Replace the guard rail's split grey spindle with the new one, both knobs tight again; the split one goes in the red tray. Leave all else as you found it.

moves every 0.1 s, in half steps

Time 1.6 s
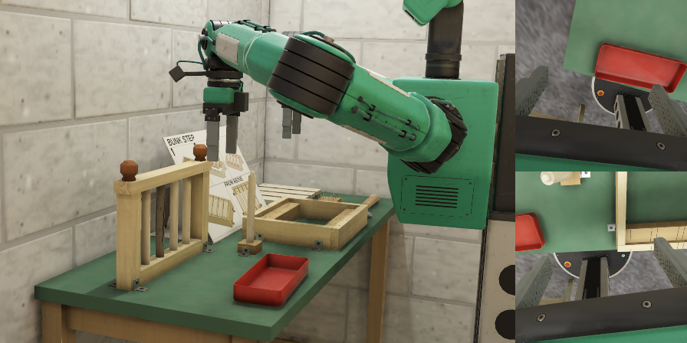C509 R521547689500600500523500597110e552507776 L484548586500600500523500597110e519506501

R502498501500500500460 L502498501500500500460
R496498499500512500460 L498498503500508500460
R485500497500530500460 L489498505502520501460
R469500495500556500471 L476500509502538501471
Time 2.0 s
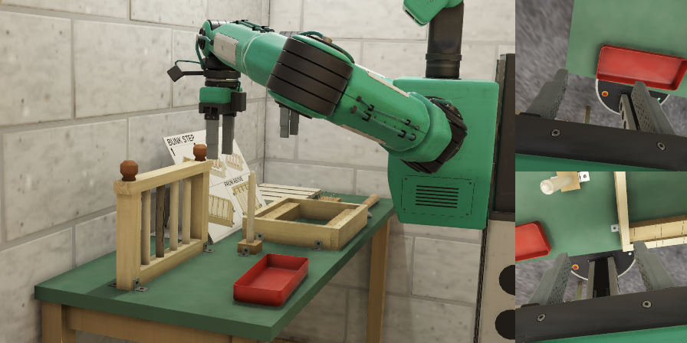C509 R519548689500600500537500593059e551506775 L482548586500600500533500595060e518506502

R454498491500580500500e484482481 L465500514500556500500
R444500491500596500500e482476477 L454500518499572502500
R444500491500600500500e481478476 L451500519499578502500
R444498491502600501500e481478476 L450500521499578502500
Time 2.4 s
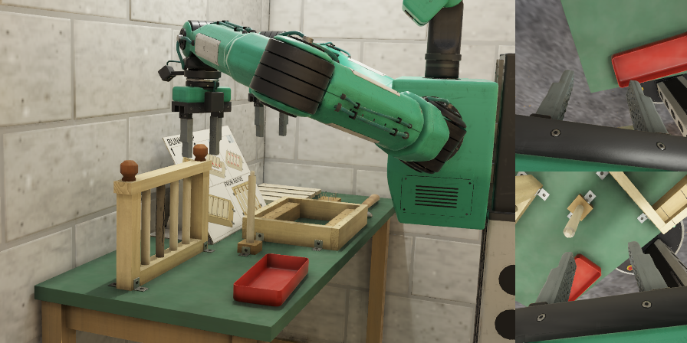C509 R507548686501600500587499549058e547502771 L472548590500600500575500566058e513506506

R443498490502602501500e479476472 L450500521500580500500
R441500489500604503500e480476470 L449500519502582501500
R443500490500604503500e480478470 L449500519502582501500
R444500491500602503500e478482469 L451500519500580503500
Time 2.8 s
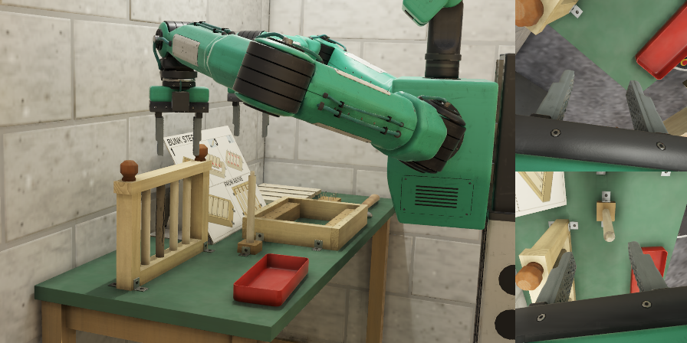C509 R495548684501600500597499476058e543497765 L461549594501600500599499513058e507507513

R444498491499600502500e478480466 L453498520499580502500
R443498490500602500500 L450500521499582502500
R443498490500602500500 L450500521500582503500
R443500490502604501500 L449500519500582503500e472506539
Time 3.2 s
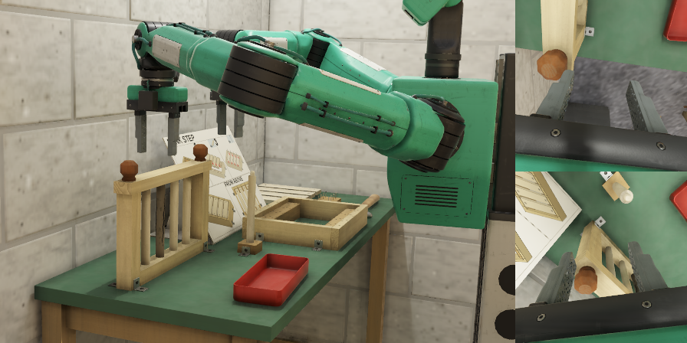C509 R482548682501600500555499417058e539493757 L450549597500600500590500455058e501508520

R443500490500602503500 L450498521499580502500e473502540
R444498491500600503500 L453498520500576500500e475500541
R446498493502598501500 L457500518500572500500
R456498492502582501500 L465500514500558503500
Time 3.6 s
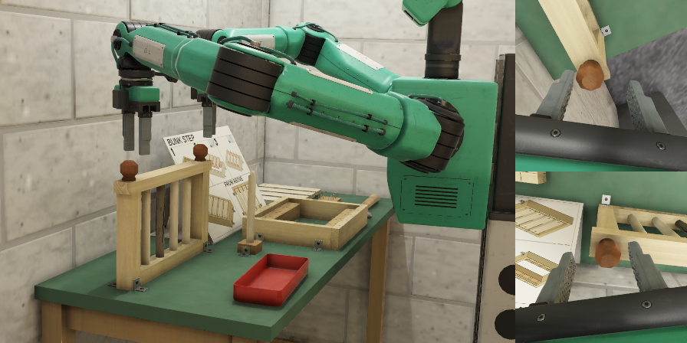C509 R471548680501600500495500400058e534489749 L440549601501600500559499419058e496508527

R468498494500560503500e485488469 L476498509500542503500
R484498498499534502500 L488498506500522503500
R497498500500514500500 L499496504500508500500
L503498502500502500500
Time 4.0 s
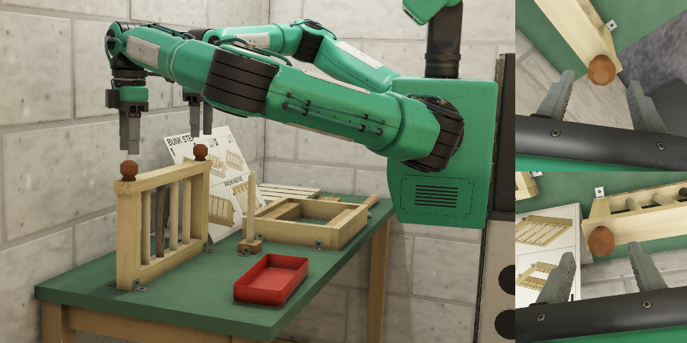C509 R466548679501600500465500406058e533487745 L437549602501600500541500409058e494509530

R502498501
hold
hold
hold
R506498502 L506496502
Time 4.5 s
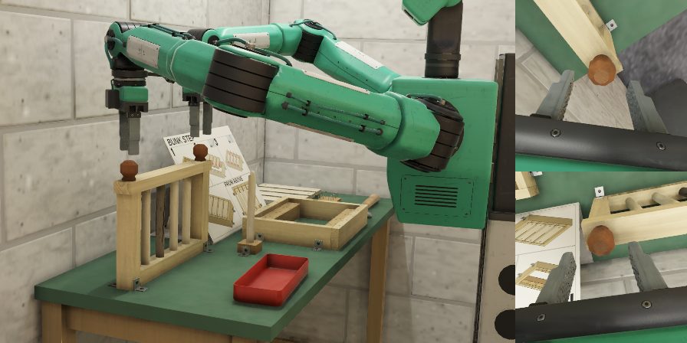C509 R466548679501600500466500406058e533487744 L437550602500600500541500409058e494509530

L506494502
R506496502
hold
hold
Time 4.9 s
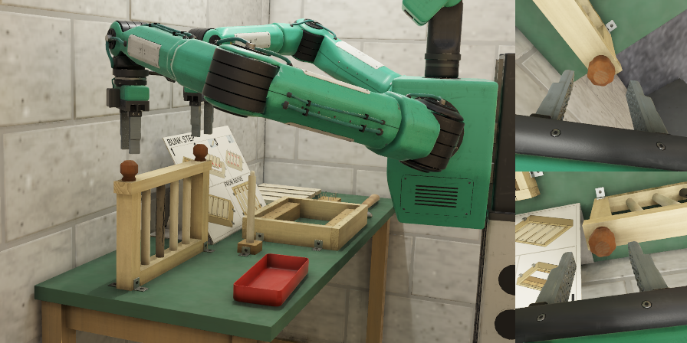C509 R467548679500600500466500406058e533487745 L437549602500600500541500409058e494509530

R499520502 L502518501
R499540502 L501538498
R499554502 L501552498
R502554501 L500550500
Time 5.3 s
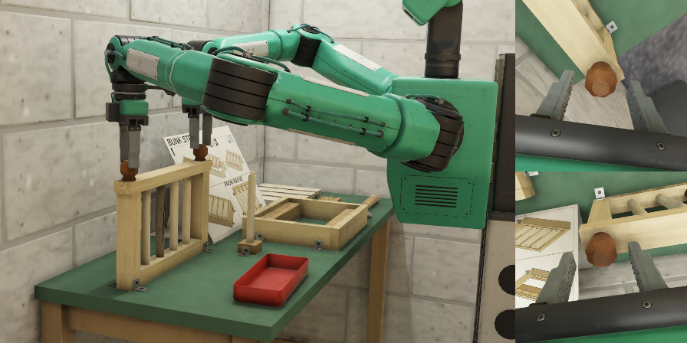C509 R466556679501600500466500406058e531490745 L437558602500600500541500409058e494512529

R503544502 L502540501e497514500
R503528502 L504526501
R504512501 L504512501
R503504500
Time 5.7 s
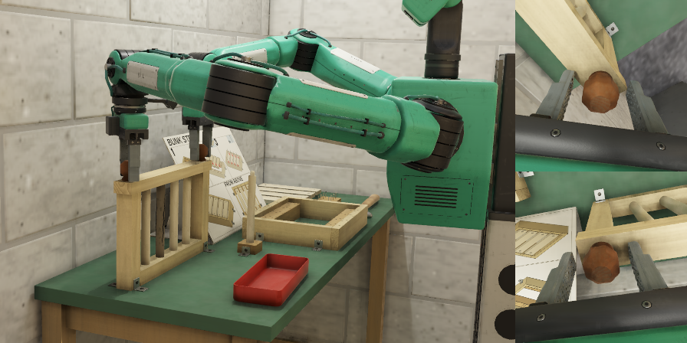C509 R466562679500600500466500406058e530493746 L437563602500600500541500409058e494514528

hold
R502498501499500502460 L502498501500500500460
R503498502499500502460 L502498501500500500460
R503498502500500500460 L503496502500500500460
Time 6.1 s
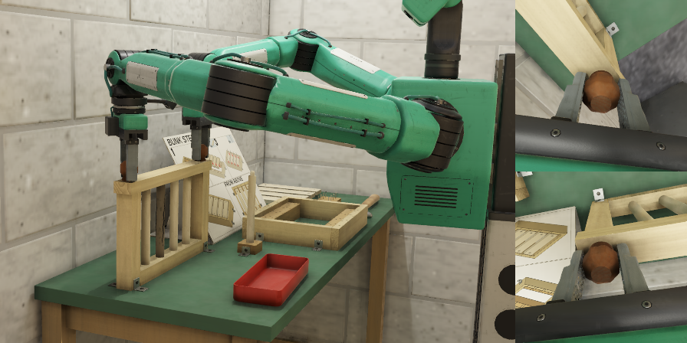C509 R466562679500600500466500406035e530494746 L437563602500600500541500409033e494515528

R503498502500500500465 L504496501500500500467
hold
hold
R503498502500474500500 L504496501500472500500
R503498502500444500500 L504496501500440500500
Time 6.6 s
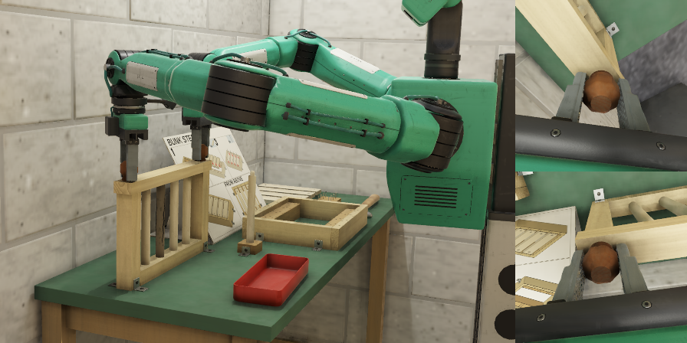C509 R466562679500600500472500404034e530494746 L436563602500600500547500412033e494515528

R503498502500418500500e492518501 L504496501500410500500e498492506
R503498502500400500500 L504496501500392500500
R503498502500392500500 L504496501500384500500e498492506
R503498502500392500500 L504496501500382500500
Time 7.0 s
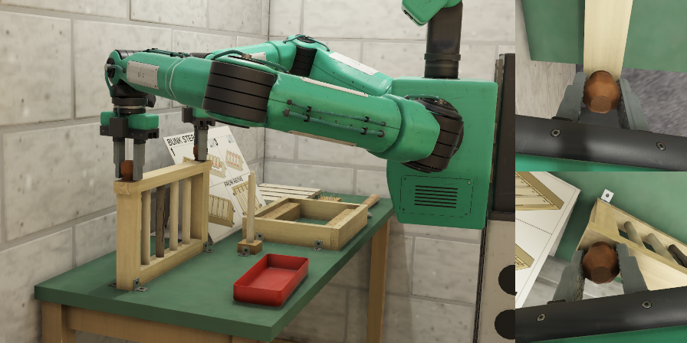C509 R466562679500600500538500408034e529498748 L436563602500600500594500466033e494513528

R503498502500392500500 L504496501501382498500e500486507
R503498502500390500500 L504496501501382498500
R504498501500390500500e492522501 L504496501501382498500
R504498501500390500500 L504496501501382498500
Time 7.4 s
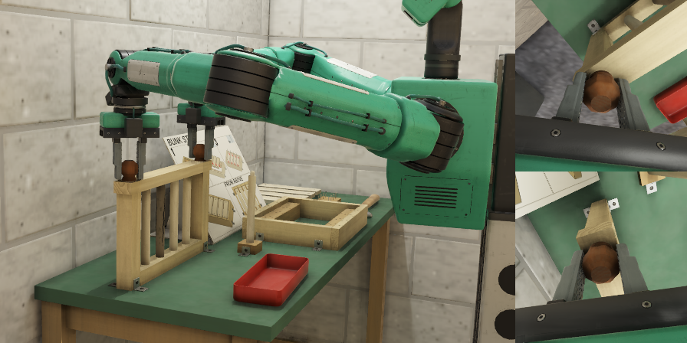C509 R466562679500600500592500462034e528503749 L437563602499600500588500548033e495510528

R504498501500390500500 L504496501501382498500
R504498501498390499500 L504496501501382498500e498490509
R504498501498390499500e494516498 L504496501501382498500
R504498501498390499500 L503496502501380498500
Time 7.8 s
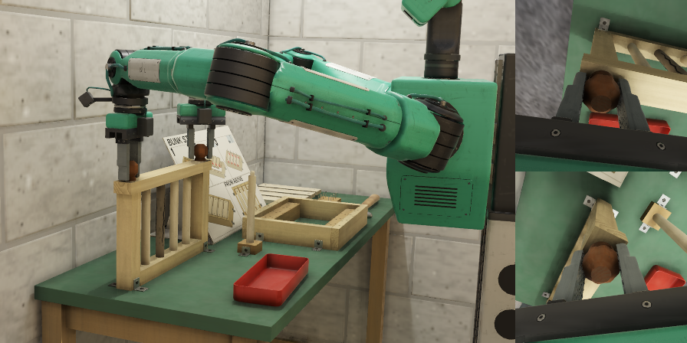C509 R466562679500600500592500540034e527507750 L437563602499600499521501598033e495508529

R504498501500392500500 L503496502501382498500e498490509
R504498501500390500500 L503496502503382500500
R504498501500392500500 L504496501503384500500e501488506
R504498501500390500500 L504496501502382501500
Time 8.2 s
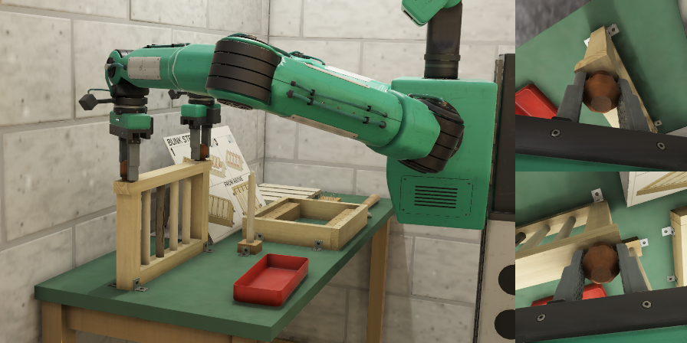C509 R466562679500600500537500593034e527510751 L437563602500600499440501580033e495505530

R504498501501390498500 L504496501502380501500
R504498501501392498500 L504496501502384501500e500488507
R504498501500408500500 L504496501502400501500
R503498502500428500500 L504496501500422500500
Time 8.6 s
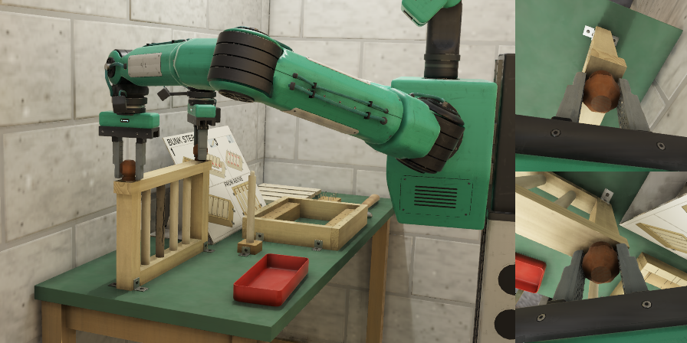C509 R466562679500600500464500593034e526513751 L437563602500600500401500513033e496503530

R503498502500458500500 L504496501500456500500
L504496501500484500500
hold
hold
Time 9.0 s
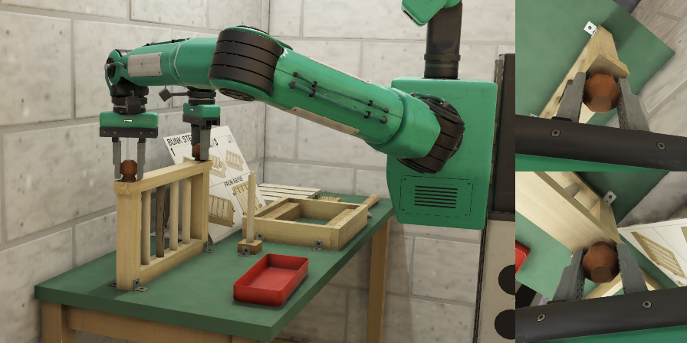C509 R466562679500600500447500585034e526514751 L437563602500600500400500492033e496502530

R504498501500500500522 L504496501500502500523
hold
hold
L502498501
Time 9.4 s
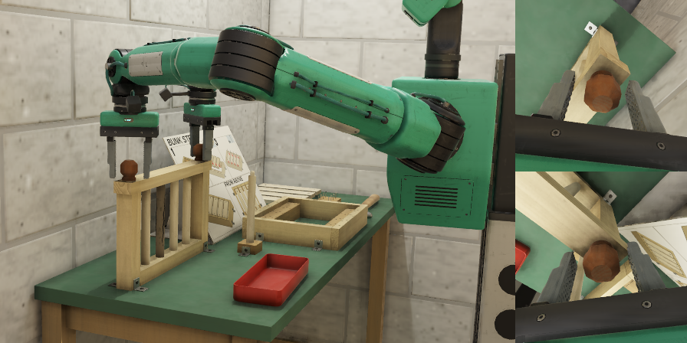C509 R466562679500600500447500585056e526514751 L437562602500600500400500493056e496502530

R502500501500506500500 L502498501500506500500
R502500501500530500500e498492496 L502498501500530500500e498498506
R502498501500560500500 L502498501500560500500
R503496500500592500500 L502498501500592503500
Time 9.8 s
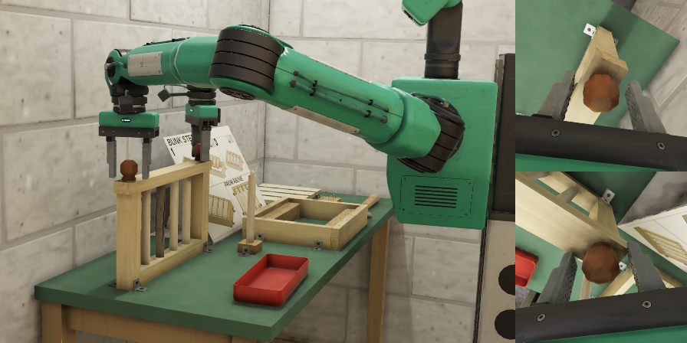C509 R466562679500600500466500594056e526513751 L437562602500600500401501514056e496502530

R503498502500614500500 L503498500500612503500e493520500
R502498501500622500500 L503498500500622500500
R502498501500624500500e501482496 L504498501498626499500e494514505
R503498500500626500500 L503498502500626500500
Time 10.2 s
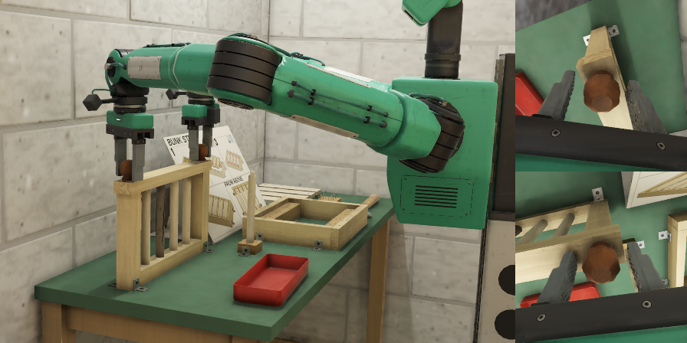C509 R466562679500600500549500587056e527510750 L437563602500600500445500584056e495506529

R503498502502624501500 L502498501499624502500e495512504
R503498502502622501500 L503498500499622502500
R503496502499624502500 L503496500500624500500e495512504
R503498502499624502500 L502498501500624500500
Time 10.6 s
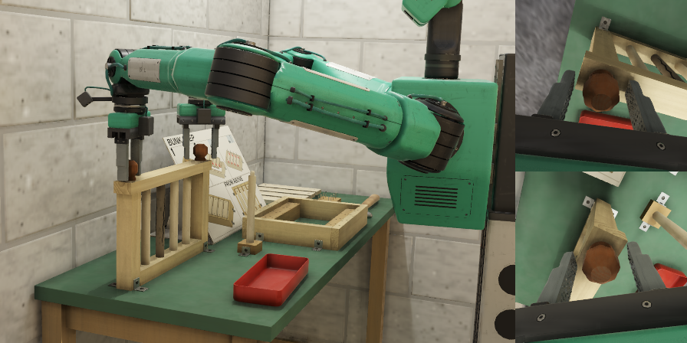C509 R466562679500600500599500516056e527506750 L437562601500600500532500595056e495509529

R502498501500624500500e502478491 L503498502499624502500e494512505
R503498500500624500500 L503498502499624502500
R503498500502624501500 L503498500500622500500e495510504
R504498501500624500500 L503498500500624500500
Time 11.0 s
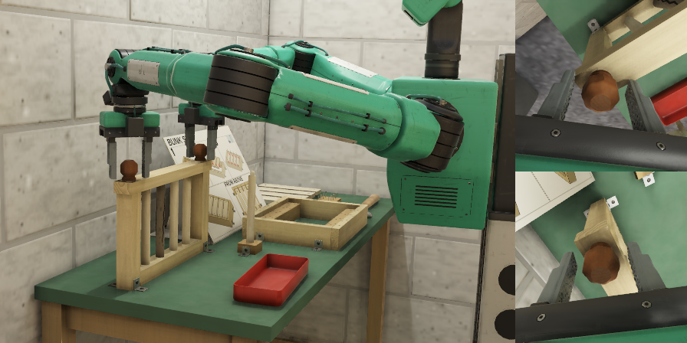C509 R466562679500600500573500432056e528501749 L437563602500600500594500534056e494511528

R502498501500622500500 L502496501499624502500
R502498501500624500500e504474488 L503498502499624502500e495510506
R502498501502626501500 L503500502500626500500
R504496501502624501500 L503496502500624500500e496508505
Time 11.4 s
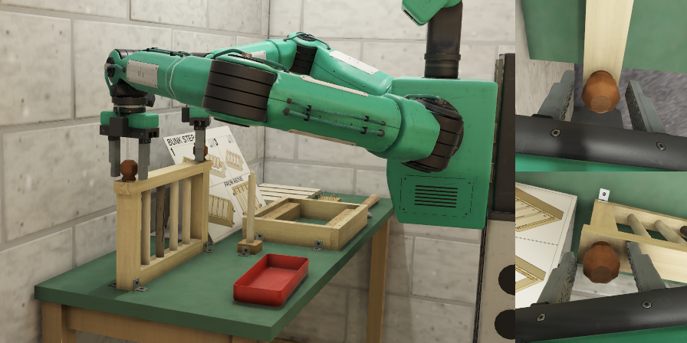C509 R466562679500600500493500400056e530495747 L437563602500600500585500447056e494513528

R504498501500624500500 L503498500499624502500
R502498501500624500500 L502498501500624503500e496506505
R502498501500624500500e504470481 L502498501500624500500
R502496501502624501500 L502496501500624500500
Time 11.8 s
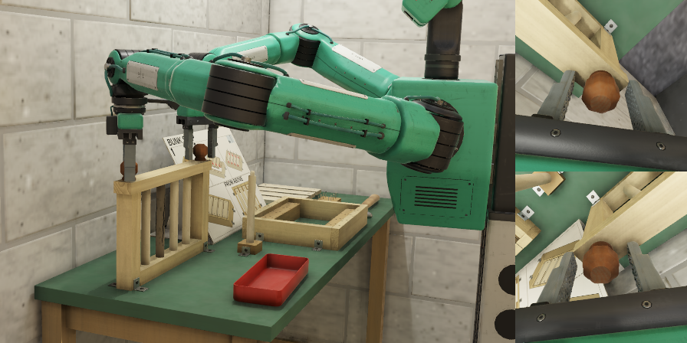C509 R466562679501600500417500444056e531489744 L436563602500600500511500401056e494514528

R504496501502620501500 L504498501500620500500
R504500501500604500500 L504500501499604502500
R502498501500580500460 L503498502500580503460e498504503
R502498501500546500460 L503498502500548500460
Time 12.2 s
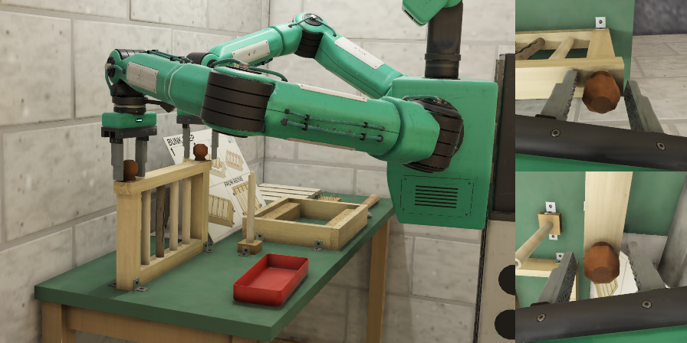C509 R466562679500600500401500516050e533483740 L437563602500600500440500420041e493517528

R503498502500516500460 L502496501500516500460
R503498502500502500467
R503498502500496500500 L503496502500494500500
R503498502500470500500 L503496502500470500500
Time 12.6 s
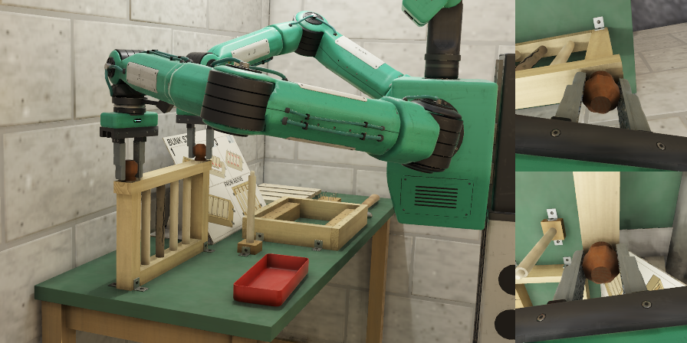C509 R466562679500600500403500523033e533483740 L437563602500600500435500424034e493516528

R503498502500438500500 L503496502500440500500
R503498502500408500500e491526513 L502496501500408500500e499494504
R503498502500388500500 L502496501500388500500
R503498502498378499500 L502496501500376500500e499492504
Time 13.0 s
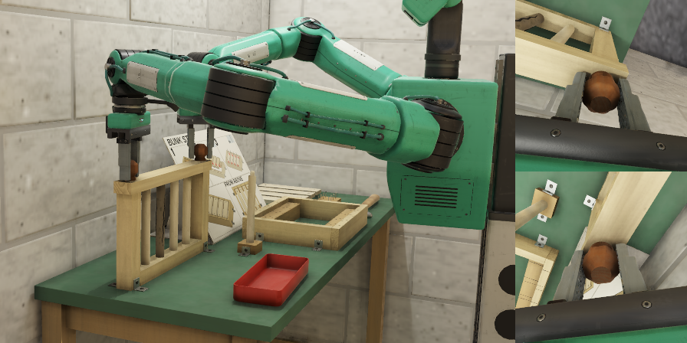C509 R466562679500600501407500463033e532487743 L437563602500600500490500401034e493516528

R503498502498376499500 L502496501500374500500
R503498502500376500500 L502496501500376500500e499492504
R503498502500376500500 L503496500502376501500
R502498501498376499500 L503496500502376501500e500490503
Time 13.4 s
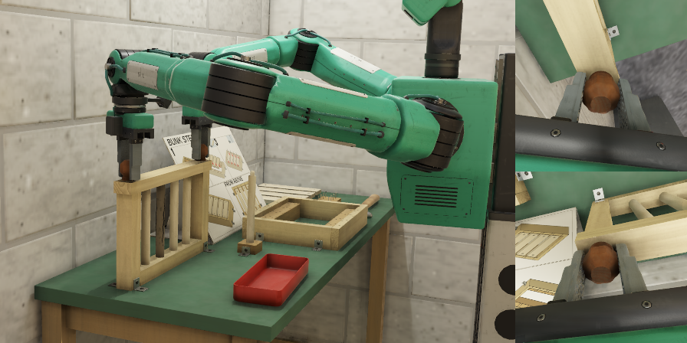C509 R466562679500600500472500404033e530494746 L437563602500600500572500431034e494514528

R502498501498376499500 L503496500503376500500
R502498501500376500500e491528506 L503496500502376501500e501488506
R502498501500376500500 L503496500500376500500
R502498501498374499500 L503496500500374500500e501486506
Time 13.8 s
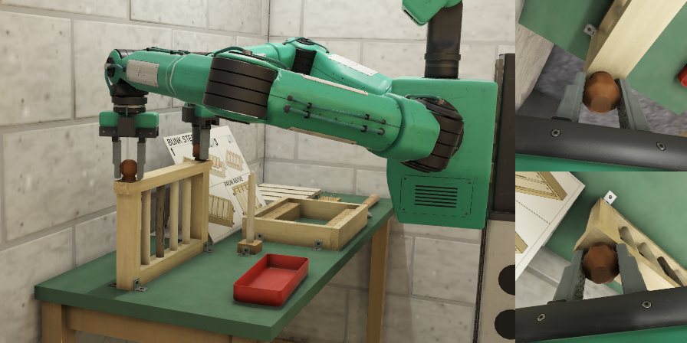C509 R466562679500600500558500418033e529500748 L437563602500600500599500513034e494512529

R502498501498376499500 L503496500500376500500
R503498500498376499500e493524502 L504496501500376500500
R503498500498376499500 L504496501500376500500
R503498500498376499500 L504496501500376500500e500486507
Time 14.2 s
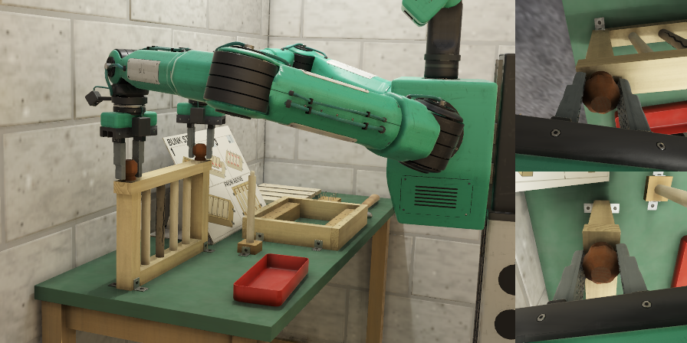C509 R466562679499600500600501494033e528504750 L436562602500600500551500586034e494510529

R503498500498376499500 L504496501501376498500
R504498501500376497500 L504496501501376498500e501486506
R504498501501376498500 L504496501501376498500
R504498501501374498500 L504496501500374500500e501484508
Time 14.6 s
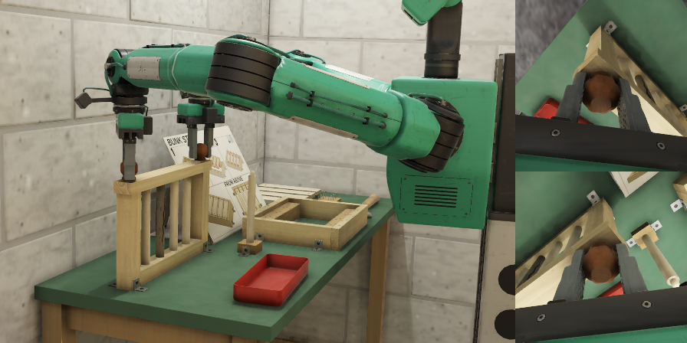C509 R466561679499600500566500575033e527509751 L436562602500600500464500593034e495506529

R504498501501374498500e492516494 L504496501500376500500
R504500501501376498500 L504496501502376501500
R504500501501380498500 L504496501500378500500
R504500501501394498500 L503496502500394500500e500490507
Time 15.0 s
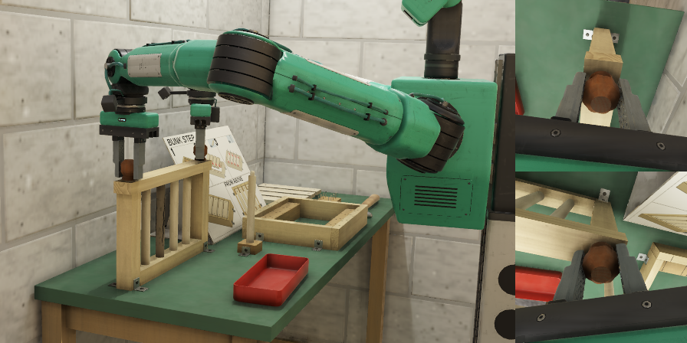C509 R466561679500600500483500599033e526513751 L436562601500600500405500530034e496504530

R504500501501418498500 L503496502500420500500
R504500501500452500500 L503496502500454500500
L503496502500482500500
hold
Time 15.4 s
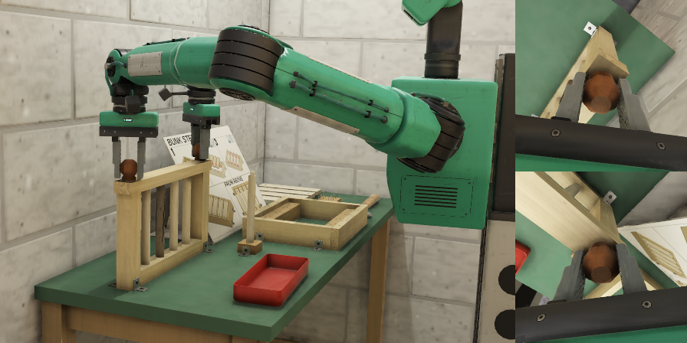C509 R466561679500600500447500585033e526514751 L437562601500600500400500493034e496502530

hold
R504500501500500500523 L503496502500500500522
hold
hold
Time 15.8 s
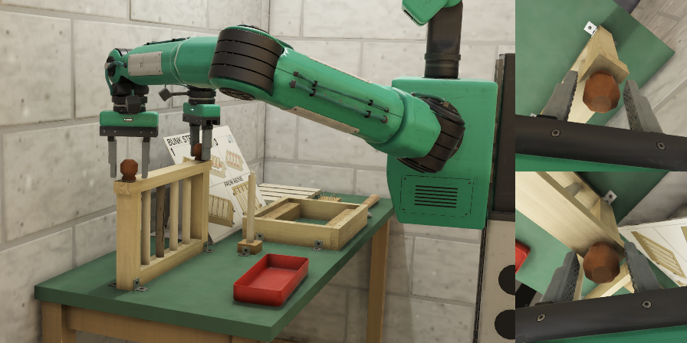C509 R466562679500600500447500585056e526514751 L437562602500600500400500492056e496502530

R503498502
R502498501500506500500 L503498500500506500500
R502498501500530500500 L503498500500530500500
R502498501500560500500e501490496 L503498500500560500500e496506502
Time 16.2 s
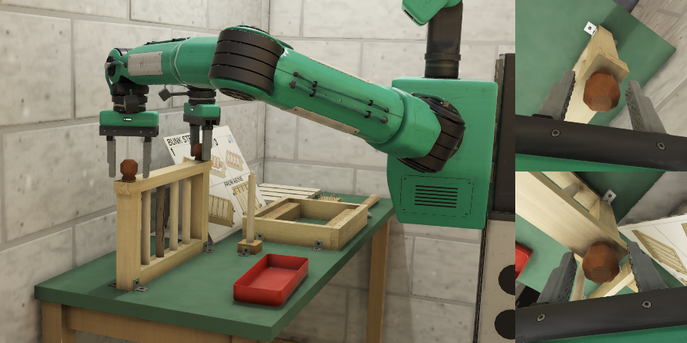C509 R466562679500600500455500589056e526514751 L437562602500600500400500501056e496503530

R503498502500592500500 L502498501500592500500
R504496501500614500500 L503498502500614503500e493514502
R504498501502624501500 L503498502499624502500
R502498501502624501500 L503498500500624500500e495512504
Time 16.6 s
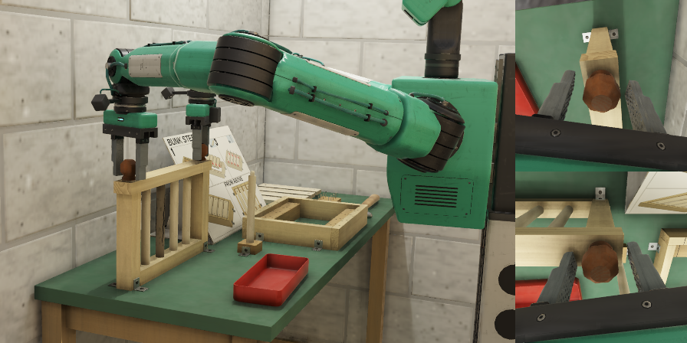C509 R466562679500600500517500598056e526511750 L437562602500600500421500561056e495505529

R502498501499624502500e500482493 L503498500500624500500
R502498501499624502500 L503498500500624500500
R504496501500626500500 L503498502499626502500
R503498500500626500500 L502498501499624502500e492518504
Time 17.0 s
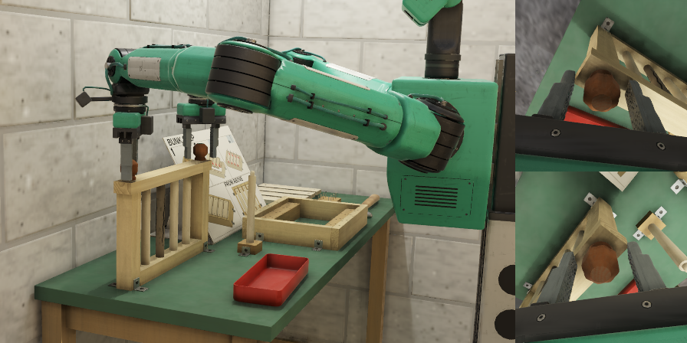C509 R466561679500600500593500538056e527507750 L437562602500600500510500600056e495508529

R502498501500624500500 L502498501500624500500
R503498502500622500500e503480492 L503498500500622500500e495510504
R503498502500624500500 L504498501499624502500
R502498501502624501500 L503496502499624502500e494512505
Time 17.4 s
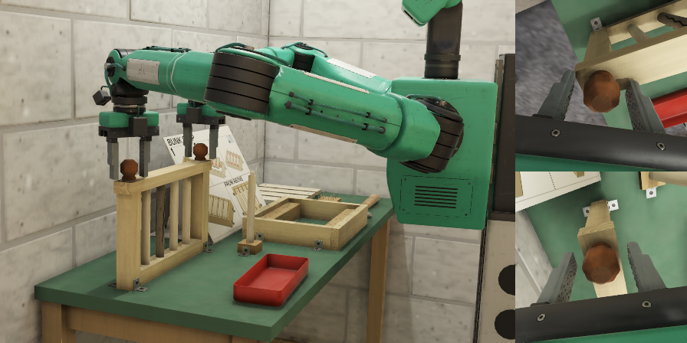C509 R466562679501600500587499451056e528502749 L437562602500600500584500554056e494511528

R502498501502624501500 L503498502500624500500
R502498501502624501500 L502498501500624500500e495506506
R503498500499624502500 L503498500499624502500
R504496501499624502500e505472489 L502496501499626502500
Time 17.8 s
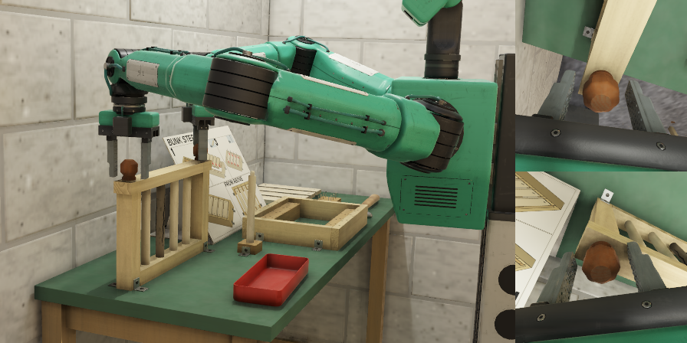C509 R466562679500600500516500401056e529498747 L437562602500600500595500468056e494512528

R504498501500626500500 L504498501499626502500
R502498501500622500500 L503498502502622501500e495512504
R502498501500624500500 L502500501500624500500
R503498502500624500500 L502498501499624502500e495506506
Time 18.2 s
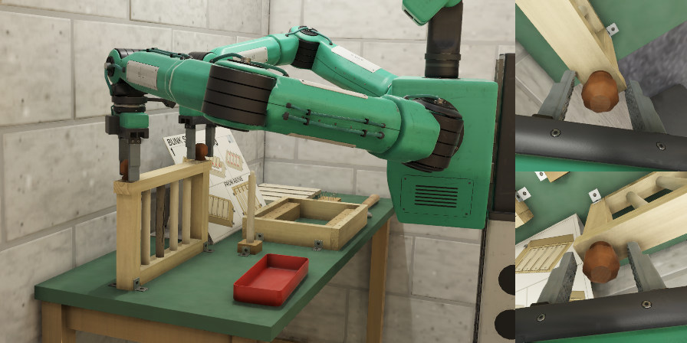C509 R466562679500600499432500427056e531491745 L437562602500600500534500406056e493515528

R503498502502624501500 L503498502499624502500
R504498501500622500500e505468474 L504496501500622500500
R503496500500604500500 L503498500500604500500
R502496501500580500460 L502498501502582501460e498502503
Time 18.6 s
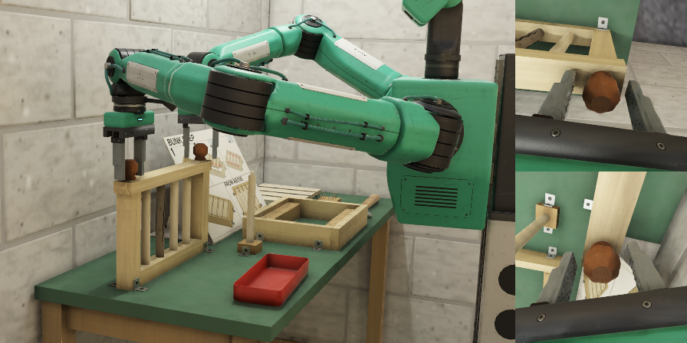C509 R466562679500600500400500503056e533484741 L437562602500600500451500413056e493517528

R502498501500544500460 L502498501500546500460
R503500502500518500460 L503496502500516500460
R503500502500502500490 L502498501500502500466
R503500502500494500490 L502498501500494500500
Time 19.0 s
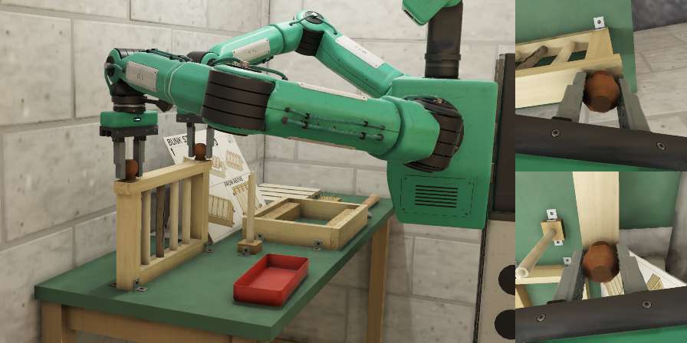C509 R466561679500600500403500523034e533482740 L437562602500600500434500425033e493516528

R503500502500470500490 L502498501500470500500
R503500502500440500500 L502498501500438500500
R503500502500408500500 L502498501500408500500e499494504
R503500502500386500500 L502498501500386500500
